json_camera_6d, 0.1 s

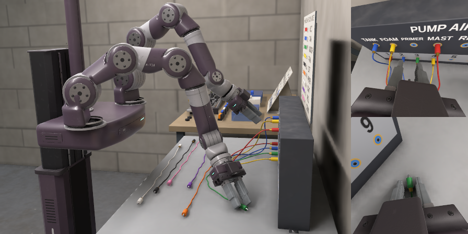R 196 254 1111, 36 81 -46, -87 12 -47, 29. L 305 0 1399, 76 62 19, -23 53 -81, 29. Base. Camera 510, -3 -98 -21
{"right": {"position": [0.196, 0.254, 1.111], "rotation": [0.327, -0.570, -0.754, -0.872, 0.125, -0.473], "gripper": 0.029}, "left": {"position": [0.305, 0.000, 1.399], "rotation": [0.603, -0.577, -0.551, -0.233, 0.534, -0.813], "gripper": 0.029}, "base": [0.000, 0.000, 0.000]}

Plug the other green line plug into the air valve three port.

{"right": {"position": [0.196, 0.256, 1.112], "rotation": [0.329, -0.569, -0.753, -0.872, 0.123, -0.474], "gripper": 0.001}, "left": {"position": [0.305, 0.000, 1.398], "rotation": [0.602, -0.577, -0.552, -0.232, 0.535, -0.813], "gripper": 0.029}, "base": [0.000, 0.000, 0.000]}
